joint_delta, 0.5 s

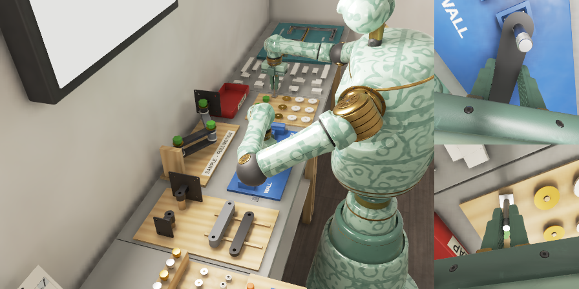R joints 47 47 -29 72 94 -118 -41, 516 -459 56, 0 0 -100, -100 7 0, 9. L joints 65 27 -82 110 98 -113 -3, 386 77 44, -1 0 -100, 86 -50 0, 32. Torso joints 333. Base. Camera -27 1202 1018, 38 -71 -59, -91 -41 -8

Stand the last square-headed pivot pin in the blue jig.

R500502500503503497503491 L493498499495488506493516 B500500500
